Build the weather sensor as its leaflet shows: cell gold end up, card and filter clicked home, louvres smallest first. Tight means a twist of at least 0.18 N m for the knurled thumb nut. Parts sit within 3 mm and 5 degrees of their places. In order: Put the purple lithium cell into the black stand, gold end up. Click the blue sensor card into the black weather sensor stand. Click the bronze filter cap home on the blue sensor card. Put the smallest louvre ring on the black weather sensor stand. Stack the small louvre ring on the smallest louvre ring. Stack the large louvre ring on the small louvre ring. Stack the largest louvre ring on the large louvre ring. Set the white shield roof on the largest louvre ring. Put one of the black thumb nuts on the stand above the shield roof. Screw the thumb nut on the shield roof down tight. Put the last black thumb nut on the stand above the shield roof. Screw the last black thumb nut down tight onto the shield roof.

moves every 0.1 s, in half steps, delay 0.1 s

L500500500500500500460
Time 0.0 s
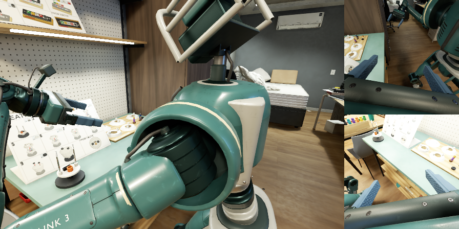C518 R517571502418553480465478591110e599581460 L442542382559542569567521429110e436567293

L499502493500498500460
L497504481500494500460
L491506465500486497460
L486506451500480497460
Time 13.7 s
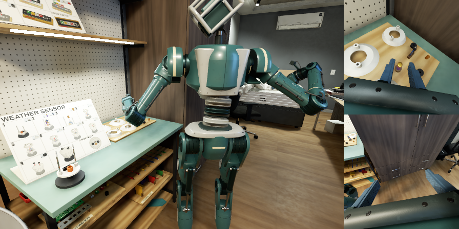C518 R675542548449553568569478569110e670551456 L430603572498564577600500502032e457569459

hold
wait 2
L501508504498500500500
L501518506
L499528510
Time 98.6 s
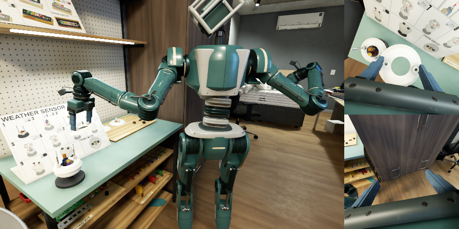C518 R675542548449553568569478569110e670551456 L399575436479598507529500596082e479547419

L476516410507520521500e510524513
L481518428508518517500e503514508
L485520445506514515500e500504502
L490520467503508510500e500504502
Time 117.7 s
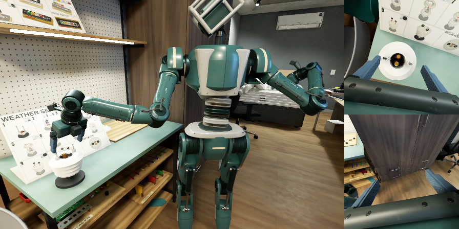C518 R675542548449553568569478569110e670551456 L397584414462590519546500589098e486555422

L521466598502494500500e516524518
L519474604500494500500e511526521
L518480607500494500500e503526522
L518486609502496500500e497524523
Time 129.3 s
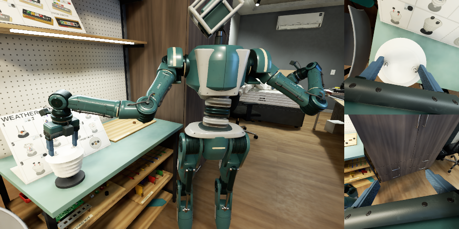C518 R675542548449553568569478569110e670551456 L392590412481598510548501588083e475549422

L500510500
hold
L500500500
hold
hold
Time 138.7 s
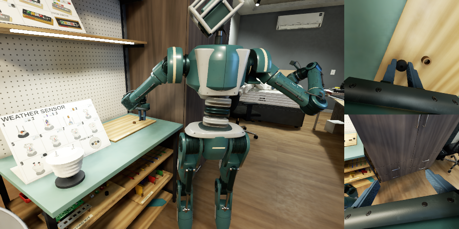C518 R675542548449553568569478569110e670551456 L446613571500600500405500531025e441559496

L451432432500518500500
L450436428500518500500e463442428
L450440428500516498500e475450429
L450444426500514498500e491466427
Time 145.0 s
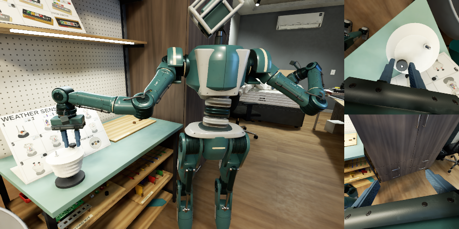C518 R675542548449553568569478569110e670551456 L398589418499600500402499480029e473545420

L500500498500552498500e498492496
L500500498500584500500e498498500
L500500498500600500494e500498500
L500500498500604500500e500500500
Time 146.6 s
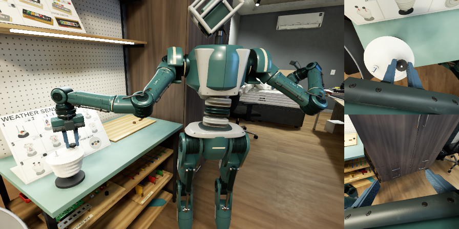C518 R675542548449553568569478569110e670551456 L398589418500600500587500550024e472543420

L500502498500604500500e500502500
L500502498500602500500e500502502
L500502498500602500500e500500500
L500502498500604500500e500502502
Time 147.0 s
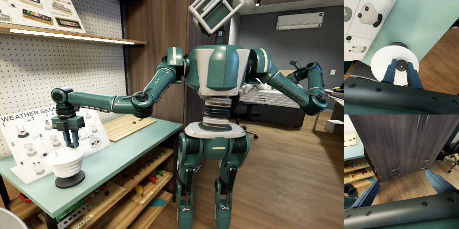C518 R675542548449553568569478569110e670551456 L398589418500600500597500474024e472544420

L500502498500604500500e500500500
L500502498500604500500
L500502498500604500500e502480488
L500502498500598500500
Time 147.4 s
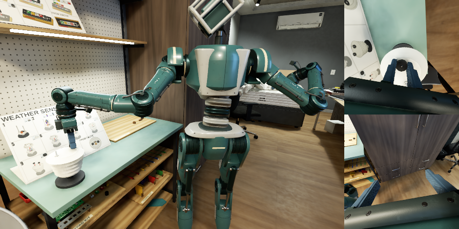C518 R675542548449553568569478569110e670551456 L398589418500600500550500413024e473542419

L500502498500560500500
L500502498500520500500
hold
hold
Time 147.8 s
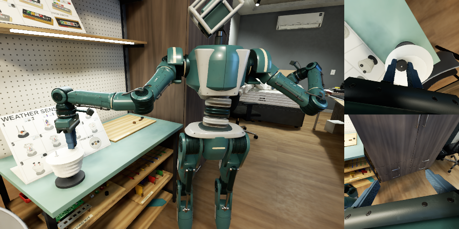C518 R675542548449553568569478569110e670551456 L398589418500600500515500401024e473539417

L500502498500494500510
L500502498500482500500e499508504
L500502498500448500500
L498500502500412500500e496522513
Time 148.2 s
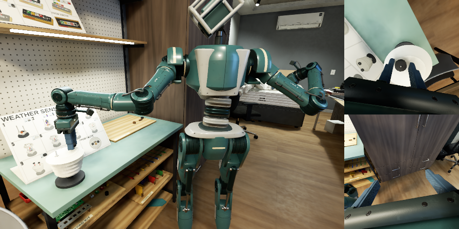C518 R675542548449553568569478569110e670551456 L398590418500600500526500403034e473540418

L498498502500398500500
L500500500500396500500e496528517
L502500500500394500500
L500500500500394500500e494528519
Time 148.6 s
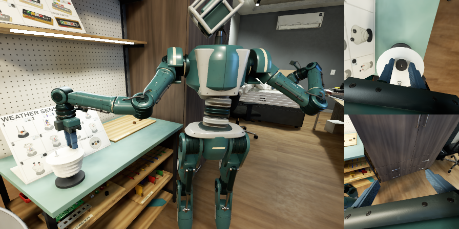C518 R675542548449553568569478569110e670551456 L398590418500600500586500449034e472545420

L500500500500396500500
L500502500500394500500e493528521
L500500500500394500500
L500500502500394498500
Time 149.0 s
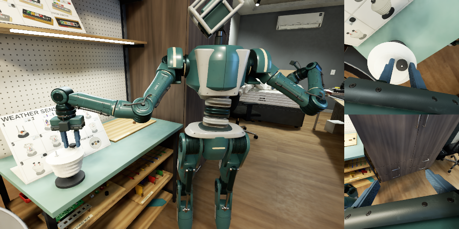C518 R675542548449553568569478569110e670551456 L398590418500600500597500526034e471551425

L500500502500396498500
L500500500500394500500e500502502
L500500498498394500500
L500500498498396500500e500500500
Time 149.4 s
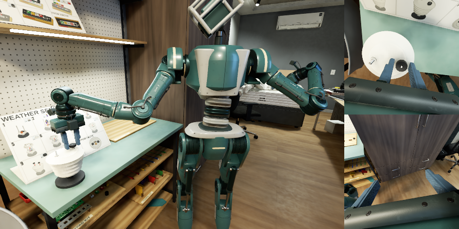C518 R675542548449553568569478569110e670551456 L398589418500600500548499587034e470554427

L500500502500396500500e502498498
L500500500500394500500e502498498
L500500500500394500500e500500500
L500500500500394500500e500500500
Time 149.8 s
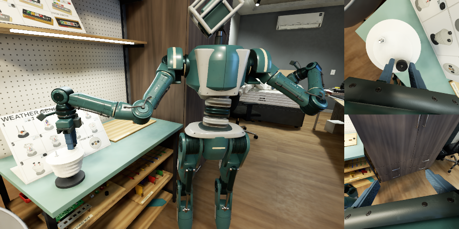C518 R675542548449553568569478569110e670551456 L398590418500600500471500596034e470554427

L500500500500396500500e500500500
L500500500500396500500e500500500
L500500500500394500500e500500498
L500500500500394500500e498502502
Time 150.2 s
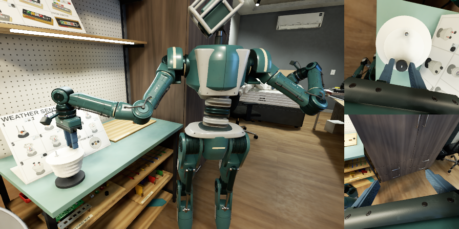C518 R675542548449553568569478569110e670551456 L398589418500600500412499547034e470554427

L500500500500394500500e498500502
L500500500500394500500e500496498
L500502500500394500500e498502500
L500500500500396500500e498500500
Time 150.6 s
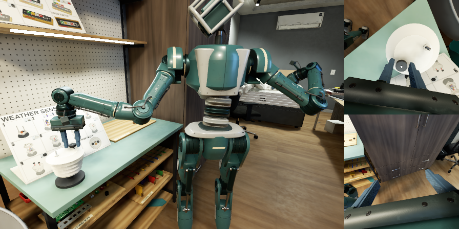C518 R675542548449553568569478569110e670551456 L398590418499600500405499469034e470554427

L500500500500396500500e496502502
L500500500500402500500e498500500
L500500500500438500500
L500498500500478500500
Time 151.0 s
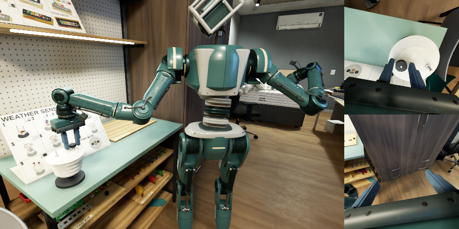C518 R675542548449553568569478569110e670551456 L398590418499600500450499413034e470554428

hold
hold
L500502500500506500485
L500502500500518500500
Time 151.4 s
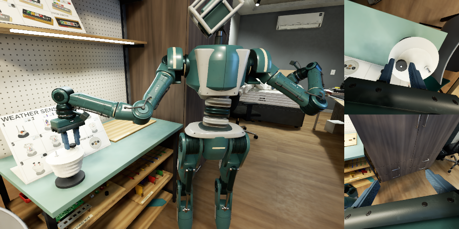C518 R675542548449553568569478569110e670551456 L398589418499600500453499412034e470554428

L500500500500552500500
L500500498500586500500
L500500498500602500500
L500500498500604500494e507474479
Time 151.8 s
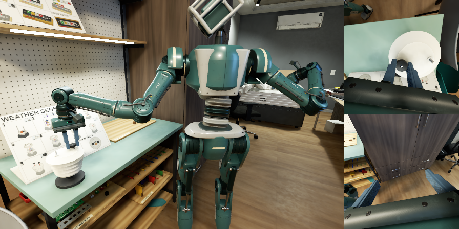C518 R675542548449553568569478569110e670551456 L398590418500600500418500443025e471551425

L500500498500606500500
L500500498500606500500
L500500498500606500500e504476485
L500500498498606500500e502496498
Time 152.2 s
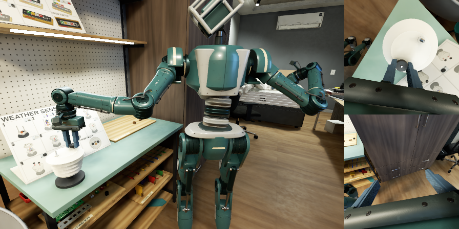C518 R675542548449553568569478569110e670551456 L398590418500600501402500519024e472545420

L500500498498606500500e500496498
L500500498500604500500e500500500
L500500498500604500500e500498498
L498500498500606500500e498502502
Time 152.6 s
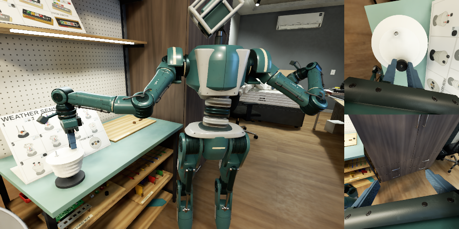C518 R675542548449553568569478569110e670551456 L398590418500600500445500583024e473544420

L498500498500606500500e500498500
L498500498500606500500e500502502
L500500498500606500500e500498498
L500500498500604500500e500498498
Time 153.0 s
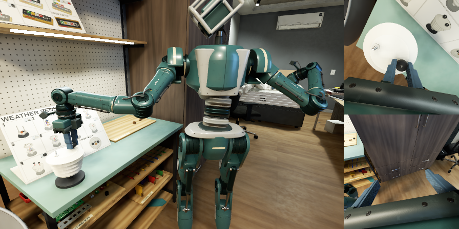C518 R675542548449553568569478569110e670551456 L398590418500600500522500598024e472544420

L498500498500606500500e500498500
L498500498500606500500e500500502
L500500500500606500500e500500500
L500500500500604500500e500502500
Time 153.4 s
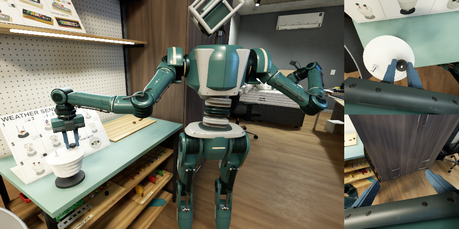C518 R675542548449553568569478569110e670551456 L398590418500600500585500553024e472544420

L500500498502606500500e500500500
L500500498502606500500e498502502
L500500498500604500500e500498500
L500500500500604500500e500500500
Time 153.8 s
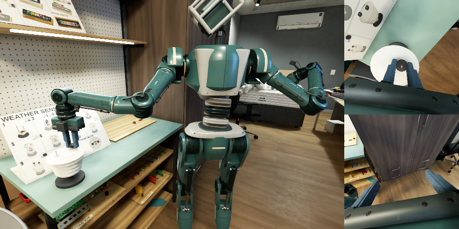C518 R675542548449553568569478569110e670551456 L398590418500600500597500476024e472544420

L500500500500606500500e500500500
L500500498500606500500
L500500498500606500500e502478488
L500500498500598500500
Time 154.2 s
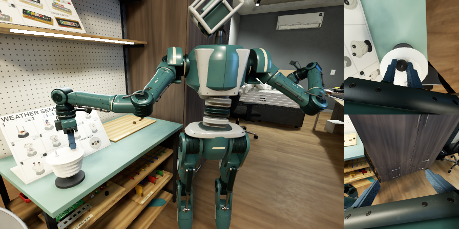C518 R675542548449553568569478569110e670551456 L398590418500600500550500413024e473543419

L500500498498560500500
L500500498498522500500
hold
hold
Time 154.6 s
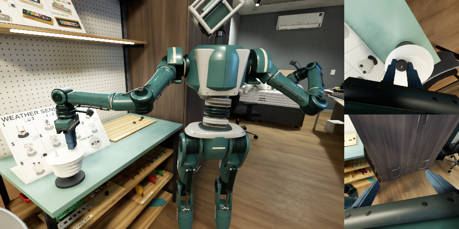C518 R675542548449553568569478569110e670551456 L398590418500600500515500401024e473539417

L500500498500492500510
L500500498500480500500
L500500500500448500500e499518508
L500500502500416500500
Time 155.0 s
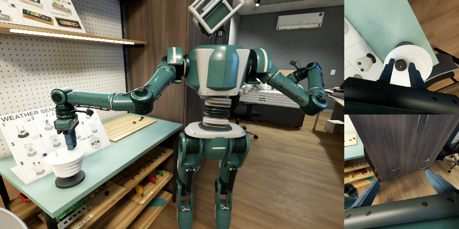C518 R675542548449553568569478569110e670551456 L398590418500600500526500403034e473539417

L500500502500400500500e498526514
L500500500498398500500
L500500500500398500500e494526517
L500500500500398500500
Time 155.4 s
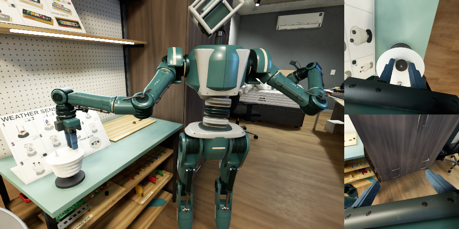C518 R675542548449553568569478569110e670551456 L398590418500600500585500447034e472545420

L500502500500396500500e492526519
L500500500500396500500
L500500500500398500500e491528523
L500500500500398500500
